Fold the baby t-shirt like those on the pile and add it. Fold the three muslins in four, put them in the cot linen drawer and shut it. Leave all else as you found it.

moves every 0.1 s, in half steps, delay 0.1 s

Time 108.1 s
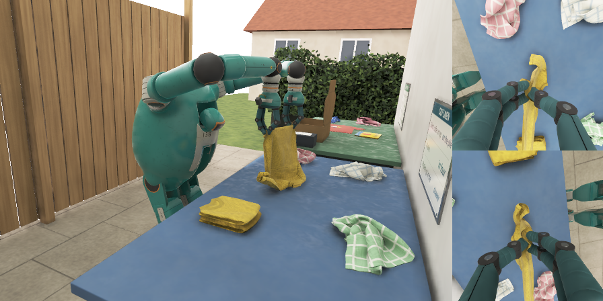C515 R541551540500600500422500562000t500493645i512506646m488505647e486496490 L574551583500600500578500438000t500508646i512495647m488496647e562495656

R516424510500506500500e507462528 L527422500500508500500
R514422511500506500500e508462530 L527422500500508500500
R513424512500508500500 L525424501500506500500
R513424513500508500500 L526422503500506500500
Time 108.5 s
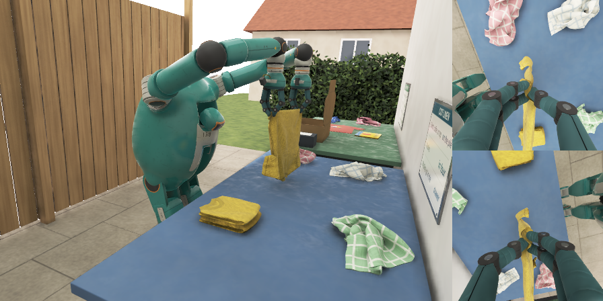C515 R544534542500600500425500567000t500493645i512506646m488505647e488488497 L579534583500600500575500433000t500508646i512495647m488496647e560490653

R513424516500506500500 L524424504502506499500
R509442513500504500500 L520440504502506499500e483464479
R504460509500504500500 L514458502e482466487
R503480505 L507478501e488480495
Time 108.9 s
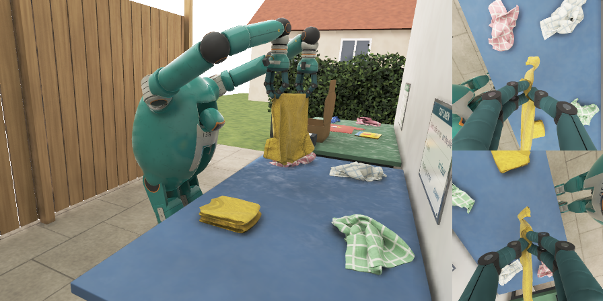C515 R547521545500600500428500570000t500493645i512506646m488505647e489483502 L584521584500600500572501430000t500508646i512495647m488496647e558484649

R501492502
hold
hold
hold
